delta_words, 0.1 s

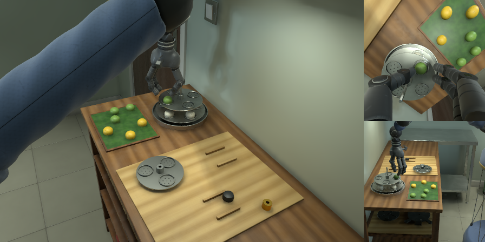R -49 575 1038, -2 100 2, -94 -2 34, 40, tips 0 -32 176, 15 30 178, -15 30 178. Base. Camera 710, 2 57 82, 100 -3 0

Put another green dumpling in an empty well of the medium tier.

R left 37 up 10 near 7 ccw 1 open 4t500499500i500501500m500502500 B500500500
